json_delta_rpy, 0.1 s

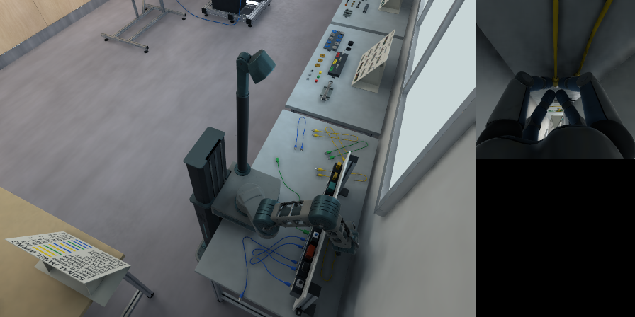R 511 115 34, -4 58 -81, -75 52 41, 14, tips 0 -20 156, 19 0 157, 0 13 154, -14 0 154. Base. Camera 306 -610 1385, -27 53 -81, 90 44 -1

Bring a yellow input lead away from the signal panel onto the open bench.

{"arm": {"position": {"x": 0.3, "y": -6.2, "z": 14.9}, "rotation": {"roll": -0.9, "pitch": 0.1, "yaw": -0.4}, "grip": 0.10, "index": {"index_x": 1.8, "index_y": 0.0, "index_z": 1.3}, "middle": {"middle_x": 0.0, "middle_y": 1.0, "middle_z": 0.5}, "ring": {"ring_x": -1.0, "ring_y": 0.0, "ring_z": 0.5}}}
